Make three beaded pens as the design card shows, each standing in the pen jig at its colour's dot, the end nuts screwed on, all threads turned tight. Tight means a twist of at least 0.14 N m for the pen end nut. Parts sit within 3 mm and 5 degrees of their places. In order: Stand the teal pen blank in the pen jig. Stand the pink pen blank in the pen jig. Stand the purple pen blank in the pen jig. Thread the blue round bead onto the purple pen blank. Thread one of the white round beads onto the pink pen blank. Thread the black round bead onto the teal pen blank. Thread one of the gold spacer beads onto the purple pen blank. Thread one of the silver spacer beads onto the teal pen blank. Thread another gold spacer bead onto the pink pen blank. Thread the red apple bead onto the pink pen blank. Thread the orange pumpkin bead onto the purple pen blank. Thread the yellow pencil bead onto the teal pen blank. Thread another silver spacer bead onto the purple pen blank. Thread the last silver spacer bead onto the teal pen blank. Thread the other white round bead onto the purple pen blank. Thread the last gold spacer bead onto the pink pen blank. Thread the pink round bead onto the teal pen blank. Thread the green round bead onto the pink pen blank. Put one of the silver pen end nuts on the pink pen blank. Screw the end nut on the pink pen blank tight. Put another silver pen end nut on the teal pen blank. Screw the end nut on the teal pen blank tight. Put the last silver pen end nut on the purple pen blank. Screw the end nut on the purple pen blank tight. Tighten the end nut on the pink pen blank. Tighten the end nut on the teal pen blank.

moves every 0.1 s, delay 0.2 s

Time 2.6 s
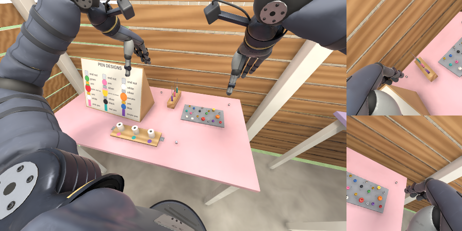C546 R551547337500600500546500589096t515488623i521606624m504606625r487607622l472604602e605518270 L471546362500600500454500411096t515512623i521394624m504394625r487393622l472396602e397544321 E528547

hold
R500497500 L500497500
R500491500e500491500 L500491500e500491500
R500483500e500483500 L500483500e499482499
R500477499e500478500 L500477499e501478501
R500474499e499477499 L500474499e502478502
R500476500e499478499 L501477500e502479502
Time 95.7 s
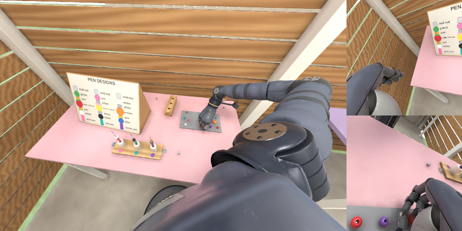C552 R553648351500600500441500419002t518533607i519556609m507544570r490540561l479540555e610559325 L375545267500600500556500417096t515512623i521394624m504394625r487393622l472396602e376543182 E466552

R452477490499504500500e490503511
R451477490500505500500e487504513
R452476491500505501500
R452477490500505501500
R452477490500505500500
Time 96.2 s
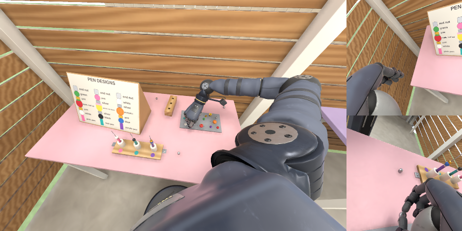C552 R529636346501600500435501424002t518533607i519557609m507544567r490541559l479541554e605561329 L375545267500600500556500417096t515512623i521394624m504394625r487393622l472396602e376543182 E466552

R452477490500505500500
R452476491500504500500
R452476491500505501500
R452478489500505501500
R452480487500505500500e464504518
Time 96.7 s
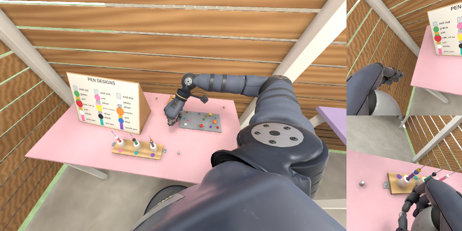C552 R503623341501600500428500430002t518533607i519557609m507544567r490541559l479541554e593567338 L375545267500600500556500417096t515512623i521394624m504394625r487393622l472396602e376543182 E466552

R452482484500505500500e461502517
R452485482500505500500e459502515
R452489478500505500500
R453492476500505501500
R457496474500504501500
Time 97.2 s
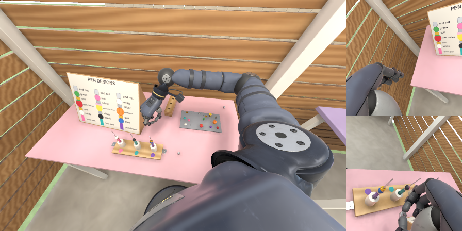C552 R478613333501600500422500437002t518533607i519557609m507544567r490541559l479541554e572569347 L375545267500600500556500417096t515512623i521394624m504394625r487393622l472396602e376543182 E466552

R462499475501504501500
R471500480501503501500
R481500486500502500500
R491500493
hold
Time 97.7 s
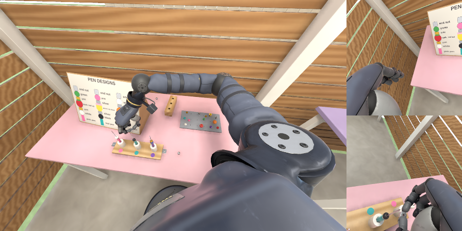C552 R455611320501600500418501443002t518533607i519557609m507544567r490541559l479541554e550572351 L375545267500600500556500417096t515512623i521394624m504394625r487393622l472396602e376543182 E466552

R501500501500500501500
hold
R501500500501500500500
R501501500503500496500
R502502500505500493500e489489503
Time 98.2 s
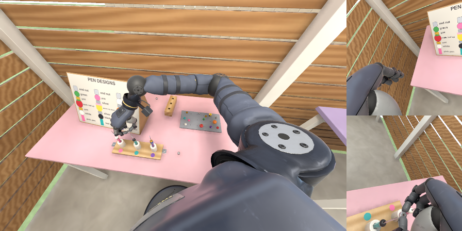C552 R454611319500600500417500444002t518533607i519557609m507544567r490541559l479541554e549572350 L375545267500600500556500417096t515512623i521394624m504394625r487393622l472396602e376543182 E466552

R502503500503500494500
R501503500
R501504500
R501505500
R501506500
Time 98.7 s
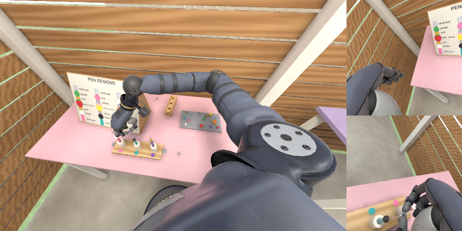C552 R455612319508600504418509444002t518533607i519557609m507544567r490541559l479541554e546569351 L375545267500600500556500417096t515512623i521394624m504394625r487393622l472396602e376543182 E466552

R500507500
R500513500
R500519500
R500523500
R500524500
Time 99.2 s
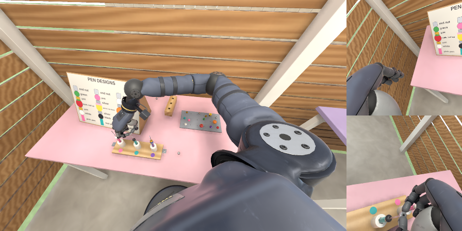C552 R455618319508600504418509444002t518533607i519557609m507544567r490541559l479541554e546573350 L375545267500600500556500417096t515512623i521394624m504394625r487393622l472396602e376543182 E466552

R500520500
R500514499
hold
R500502500
hold
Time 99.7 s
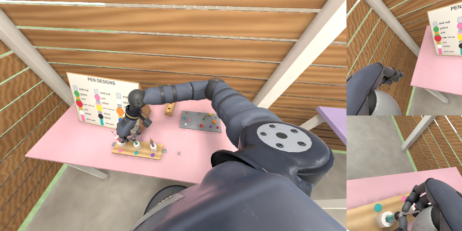C552 R455628319508600504418509444002t518533607i519557609m507544567r490541559l479541554e547577349 L375545267500600500556500417096t515512623i521394624m504394625r487393622l472396602e376543182 E466552

hold
Rt500501499i500497498
Ri500499500
Rt500499500i500501500
Rt500497500i500502500
Rt500496501i500504499
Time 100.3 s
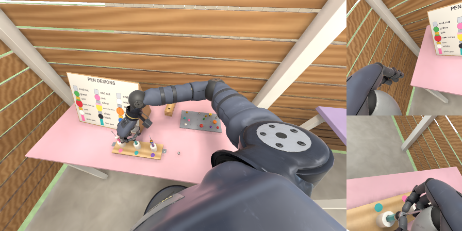C552 R455628319508600504418509444002t518533607i519557609m507544567r490541559l479541554e547577349 L375545267500600500556500417096t515512623i521394624m504394625r487393622l472396602e376543182 E466552

Rt500494500i500507500m500500501r500500501l500500501
Ri499508500m500500504r500500502l500499502
Rt500498499m500500506r500498503l500498503
Rt499500500i499503499r500498503l501498503
Rm500500504r500499503l501499503
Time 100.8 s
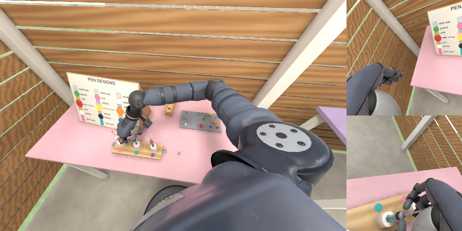C552 R455628319508600504418509444012t518527607i518565609m507544569r490541561l478540555e547577349 L375545267500600500556500417096t515512623i521394624m504394625r487393622l472396602e376543182 E466552

R500499501
R496496507
R493494515500501500500r500501501l500500501
R499495522501505500500r500501501l500500501
R510499526501510501500r500501502
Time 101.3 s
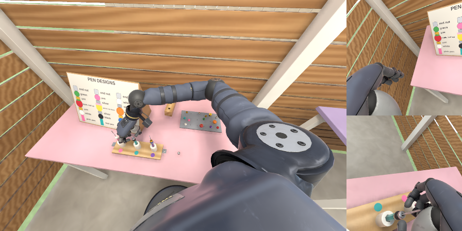C552 R453627321508600504418509444013t517527607i518567608m507544574r490539564l479539558e546576349 L375545267500600500556500417096t515512623i521394624m504394625r487393622l472396602e376543182 E466552

R524504528500515501500
R533507527500517501500e543495498
R537509527500518502500
R537509527500519502500
R537510527500519501500
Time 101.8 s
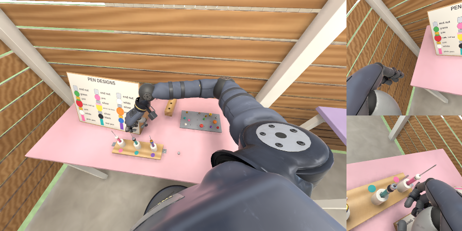C552 R462628334508600503408508462013t517527607i518567608m507544574r490540566l479539559e558575349 L375545267500600500556500417096t515512623i521394624m504394625r487393622l472396602e376543182 E466552

R536510527500519501500
R536510527500519501500
R537509527501519501500
R537509527501519501500
R537510527500519501500
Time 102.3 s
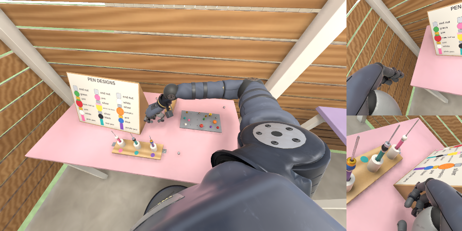C552 R483633350505600501400505500013t517527607i518567608m507544574r490540566l479539559e585572341 L375545267500600500556500417096t515512623i521394624m504394625r487393622l472396602e376543182 E466552

R536510527500519501500
R536510527500519501500
R536509527501518501500
R537509527501518501500
R537509527500519501500
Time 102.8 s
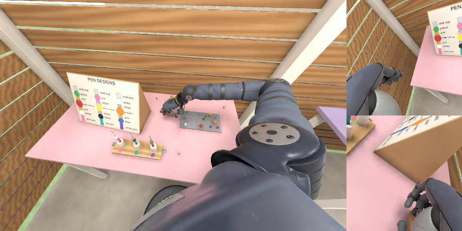C552 R501638363503600500405503531013t517527607i518567608m507544574r490540566l479539559e596568335 L375545267500600500556500417096t515512623i521394624m504394625r487393622l472396602e376543182 E466552

R536510526500519502500
R534509525501518502500
R532508524501516501500
R525506519500513500500
R516504512500509500500
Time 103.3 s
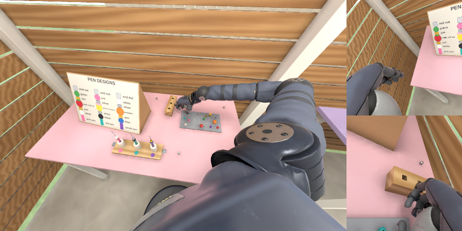C552 R520643377500600500421500561013t517527607i518567608m507544574r490540566l479539559e605563329 L375545267500600500556500417096t515512623i521394624m504394625r487393622l472396602e376543182 E466552

R508502506
hold
hold
hold
R500509499
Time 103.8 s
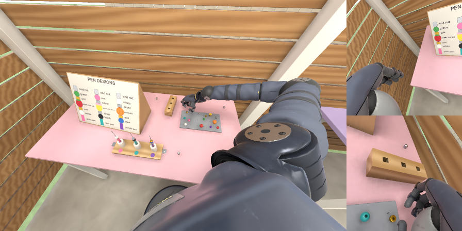C552 R528645383500600500430500572013t517527607i518567608m507544574r490540566l479539559e606562328 L375545267500600500556500417096t515512623i521394624m504394625r487393622l472396602e376543182 E466552

R499518498
R500520499e495505504
R500515500
R500510500
R500507499
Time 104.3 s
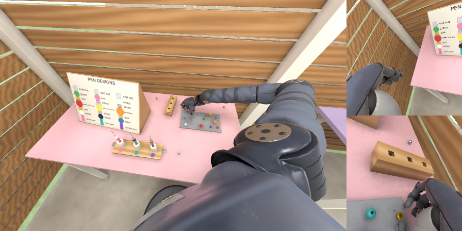C552 R528651383500600500430500572013t517527607i518567608m507544574r490540566l479539559e605564329 L375545267500600500556500417096t515512623i521394624m504394625r487393622l472396602e376543182 E466552

R500503500
R500501500
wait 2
Rt500504500i500496500
Rt500505500i500495500
hold
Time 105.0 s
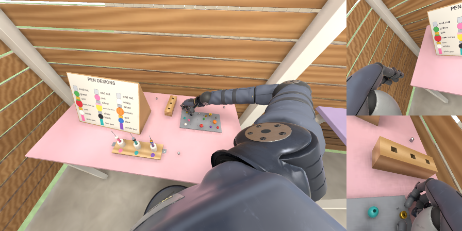C552 R528654383500600500430500572013t517527607i518566608m507544574r490540566l479539559e604565329 L375545267500600500556500417096t515512623i521394624m504394625r487393622l472396602e376543182 E466552

Ri500495500
Rt500501500i500495500
Rt500502500i500495500
Rt501503500i501495500
Rt500499499i500499499
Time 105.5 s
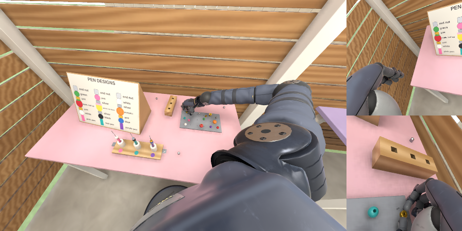C552 R528654383500600500430500572004t517532607i518559608m507544574r490540566l479539559e604565329 L375545267500600500556500417096t515512623i521394624m504394625r487393622l472396602e376543182 E466552

Rt501501498i501498498m500500499r500500498l500501499
Rt500502498i500498498m500500497r500500497l501500498
R500499500i500497499l501500497
R500492499m500500497r500500497l501500497
R498484498t500502499m500500497r500500497
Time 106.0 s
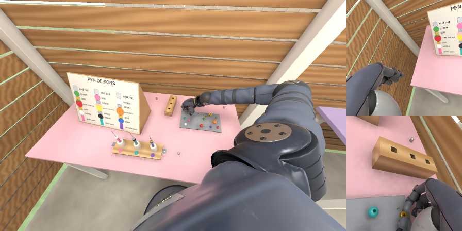C552 R528654383500600500430500572002t518534606i518557608m507544572r490540564l479539557e604565329 L375545267500600500556500417096t515512623i521394624m504394625r487393622l472396602e376543182 E466552

R489480493500496500500i501496499m500500497l500501498
R479478487500491500500m500500497r499501497
R469477481500487500500
R462476477500484500500m500500498l500501499
R459476476500483500500
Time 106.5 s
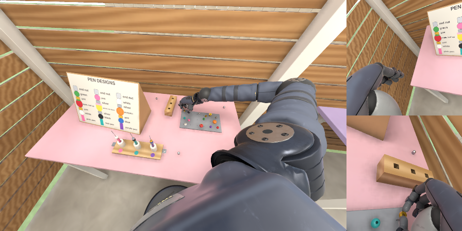C552 R522645379500600500424500565002t518534606i519557608m507544568r490541560l479540554e605563329 L375545267500600500556500417096t515512623i521394624m504394625r487393622l472396602e376543182 E466552

R460476475500483500500
R460476475499483500500
R460475475499483500500
R460476475500483500500e477504516
R460476475500482500500e474503517
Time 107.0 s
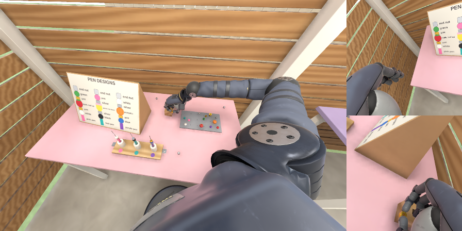C552 R500632366500600500408500539002t518534606i519557608m507544566r490541559l479541554e598566334 L375545267500600500556500417096t515512623i521394624m504394625r487393622l472396602e376543182 E466552

R460476475500483500500e471504517
R460476476499483500500e467505517
R460476476499483500500e464503517
R460476475500483500500e461502516
R459478474500483501500e457499515
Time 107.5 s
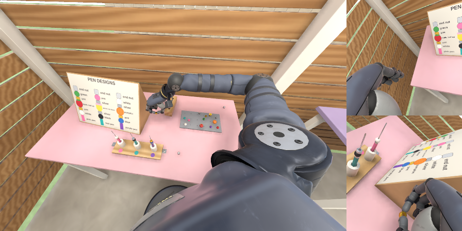C552 R479619352501600500400501507002t518534606i519557608m507544566r490541559l479541554e584568343 L375545267500600500556500417096t515512623i521394624m504394625r487393622l472396602e376543182 E466552

R458481474500483501500e455499513
R458486474500483500500
R457490473500482500500
R456495473500482500500
R456499473500483500500
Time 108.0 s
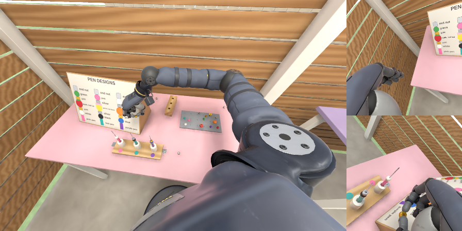C552 R454609337500600500404500472002t518534606i519557608m507544566r490541559l479541554e555569351 L375545267500600500556500417096t515512623i521394624m504394625r487393622l472396602e376543182 E466552

R458504474500484501500
R462506477500485501500
R472506482500489500500
R482504488500493500500
R492502495500497501500
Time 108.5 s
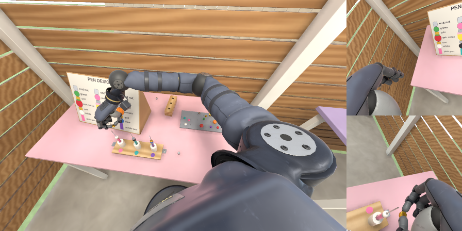C552 R433610324501600500416501446002t518534606i519557608m507544566r490541559l479541554e530571349 L375545267500600500556500417096t515512623i521394624m504394625r487393622l472396602e376543182 E466552

R498501499
hold
hold
R501501499502500497500t500502499i500496497
R503502499503500494500e493489501
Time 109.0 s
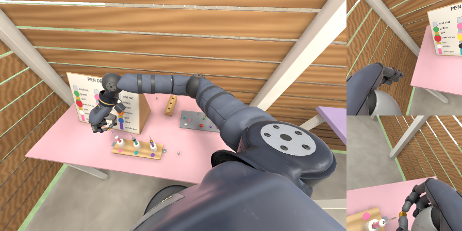C552 R431611323500600500417500444002t518534606i519557608m507544566r490541559l479541554e527572348 L375545267500600500556500417096t515512623i521394624m504394625r487393622l472396602e376543182 E466552

R503503499
R502504499501500498500
R502505500
R501505500
R500506500
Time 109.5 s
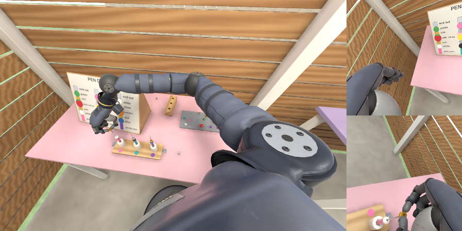C552 R432613322506600503417507444002t518534607i518557608m507544566r490541559l479541554e526570348 L375545267500600500556500417096t515512623i521394624m504394625r487393622l472396602e376543182 E466552

R500507500
R500513500
R500519500
R500523500
R501524500
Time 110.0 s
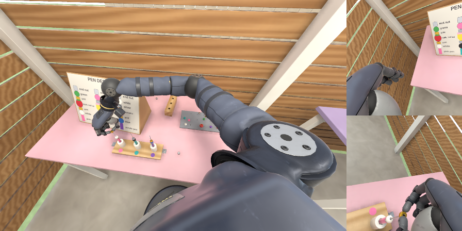C552 R432618322506600503417507444002t518534607i518557608m507544566r490541559l479541554e526572348 L375545267500600500556500417096t515512623i521394624m504394625r487393622l472396602e376543182 E466552

R501520500
R500514500
R500507500
hold
hold
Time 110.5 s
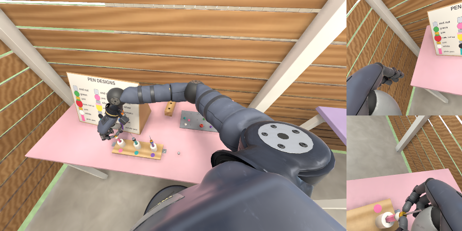C552 R432628322506600503417507444002t518534607i518557608m507544566r490541559l479541554e526577346 L375545267500600500556500417096t515512623i521394624m504394625r487393622l472396602e376543182 E466552

Rt500501499i501497498
Rt500501500i500499500
Rt500499500i500501500
Rt500498500i500502500
Rt500496501i499504500
Rt500495501i499506500
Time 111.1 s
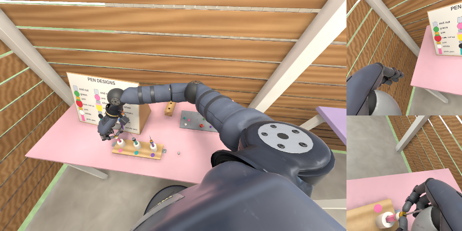C552 R432628322506600503417507444003t518533607i518557608m507544566r490541559l479541554e526577346 L375545267500600500556500417096t515512623i521394624m504394625r487393622l472396602e376543182 E466552

Rt500496500i499507500m500500504r500500502l500500502
Rm500500506r500500503
Rm500500506r500500504
Rm500500504l500500502
R500499500r500500502
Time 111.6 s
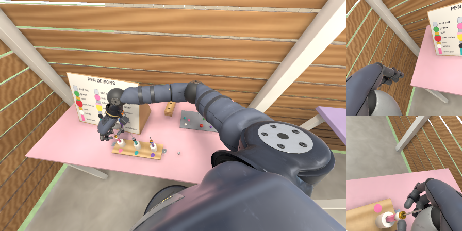C552 R432628322506600503417507444012t518528607i517565608m507544572r490541562l478541556e526577346 L375545267500600500556500417096t515512623i521394624m504394625r487393622l472396602e376543182 E466552

R500493500r500500502l500500502
R500484500m499500501
R500474501
R499467501r500499501l501499501
R499464501
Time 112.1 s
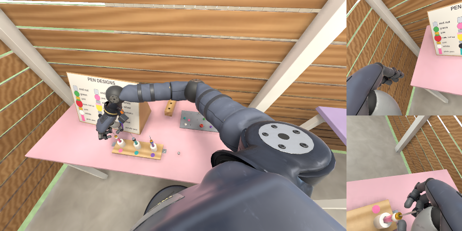C552 R432622323506600503417507444012t518528607i517566608m506543574r490541565l478541558e526575347 L375545267500600500556500417096t515512623i521394624m504394625r487393622l472396602e376543182 E466552

R499465501r500499501e496481504
R500473501l500499501e499482504
R500482501e499489502
R500491501
hold
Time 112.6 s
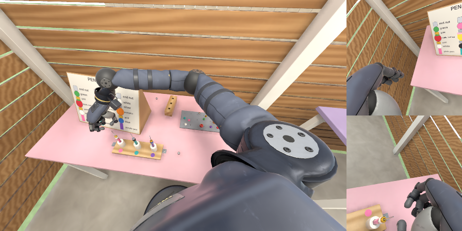C552 R432606323506600503417507444012t518527607i518566608m506543574r490540566l478539559e525567349 L375545267500600500556500417096t515512623i521394624m504394625r487393622l472396602e376543182 E466552

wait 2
Rt500500501i500502502
Rt500494508i498509510
Rt501480517i497524517
Rt501470516i498532514
Rt499468508i500526506
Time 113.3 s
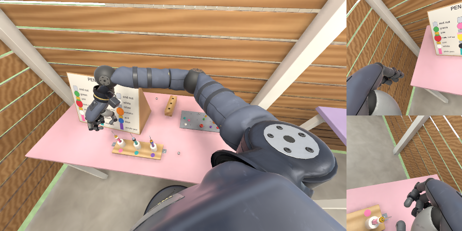C552 R432605323506600503417507444018t518525611i516572615m506543574r490540566l478539559e525566349 L375545267500600500556500417096t515512623i521394624m504394625r487393622l472396602e376543182 E466552

Rt498479501i501516499
Rt497489498
hold
hold
R509500502500503500500t499510501i500492501
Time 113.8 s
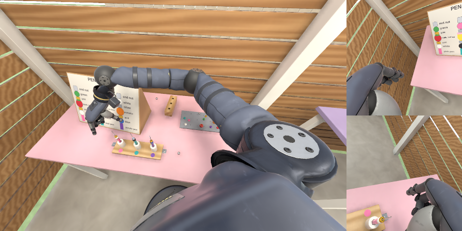C552 R432606323506600503417507444071t516488623i515605624m506543574r490540566l478539559e525566349 L375545267500600500556500417096t515512623i521394624m504394625r487393622l472396602e376543182 E466552

R520499505499506501500t500516501i500488501
R535499509498511501500t500515501i500488501
R546499513497515501500t500513500i500493499
R552500514497516501500t500514500i500492499
R554502514497517501500t500514500i500489500e565497500
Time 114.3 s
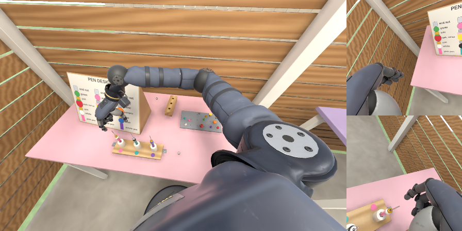C552 R442605326505600501411505454049t515504624i515592626m506543574r490540566l478539559e535567351 L375545267500600500556500417096t515512623i521394624m504394625r487393622l472396602e376543182 E466552

R554506514497518501500t500513500i500488500
R553508515497518501500t500509500i500488500
R553512514497518501500t500501500i500490500
R553515514497518500500t500501500i500495500
R552518514497517500500t500499500i500499500
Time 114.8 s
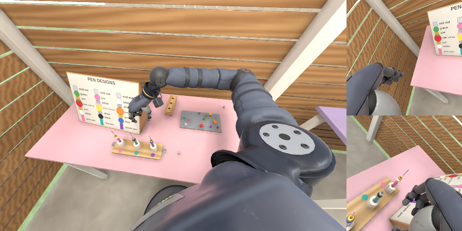C552 R473608334501600494401500489023t515521624i515575626m506543574r490540566l478539559e576566347 L375544267500600500556500417096t515512623i521394624m504394625r487393622l472396602e376543182 E466552

R550520514497517501500t500505499i500495499m500500498r500500498l501500499
R550522513497517501500t500502500i500498500m501500500r500501500l501500500
R550522513497517501500t500503499i500496499
R550522514497518501500t500499500i500501500r500500501
R550522514497518501500m500500501
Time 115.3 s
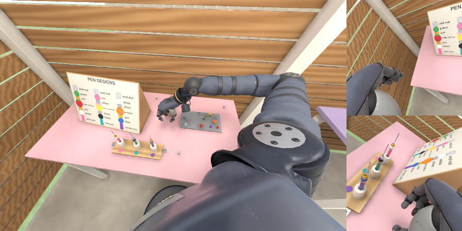C552 R501619342496599489402499521019t515523624i516571625m507543573r490541566l479539559e604559330 L375545267500600500556500417096t515512623i521394624m504394625r487393622l472396602e376543182 E466552

R550522513497517500500t500499501
R550522513498517500500i499500500
R550522513498518501500
R550522514497518501500
R548521513497517501500
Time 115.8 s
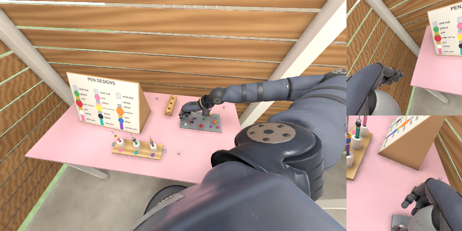C552 R525630348491599487413499549020t515523625i515571625m507543574r490540566l479539559e616549317 L375545267500600500556500417096t515512623i521394624m504394625r487393622l472396602e376543182 E466552

R544519512498515501500e507489486
R534515509499512500500
R523509507499508500500
R512505503
hold
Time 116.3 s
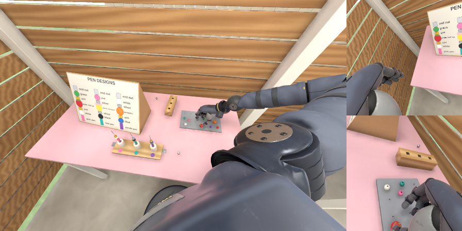C552 R547640354485598486430500571019t515523625i515571625m507543574r490540566l479539559e620541309 L375544267500600500556500417096t515512623i521394624m504394625r487393622l472396602e376543182 E466552

R500500500500500500500
hold
hold
R500509499
R499518499
R499519500
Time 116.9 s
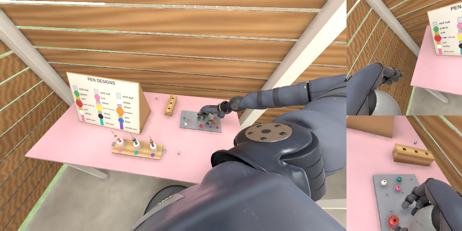C552 R548641354485598486430500572019t515523625i515571625m507543574r490540566l479539559e620541309 L375545267500600500556500417096t515512623i521394624m504394625r487393622l472396602e376543183 E466552

R500515500
R501511500
R500507500
R500503500
hold
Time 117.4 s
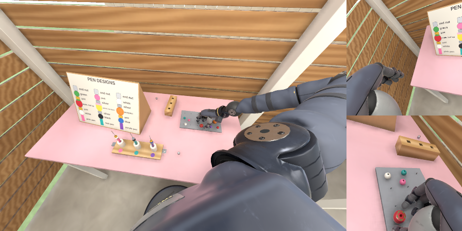C552 R548649354485598485430500572019t515523625i515571625m507543574r490540566l479539559e619545313 L375545267500600500556500417096t515512623i521394624m504394625r487393622l472396602e376542182 E466552

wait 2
Rt500505500i500497501
Rt500506500
Rt500506500i500495500
Rt500506500i501493500
Rt500505500i501493500
